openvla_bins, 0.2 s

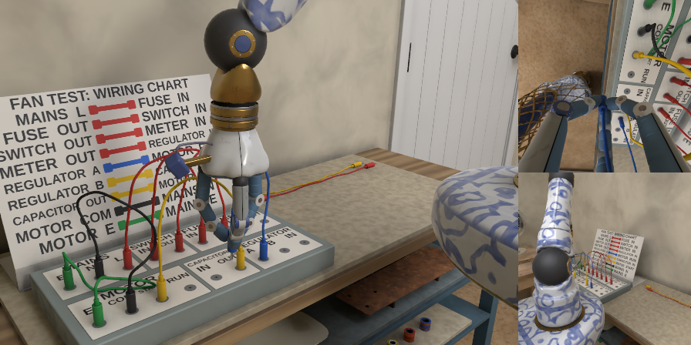R -37 82 679, -4 95 32, -27 -32 91, 6, tips 0 -14 146, 8 6 144, -8 6 144. Base. Camera 461, 0 -94 -34

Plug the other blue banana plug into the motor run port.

98 133 146 130 171 139 0 128 128 128 128 128 128 128 128 128 128 128 128
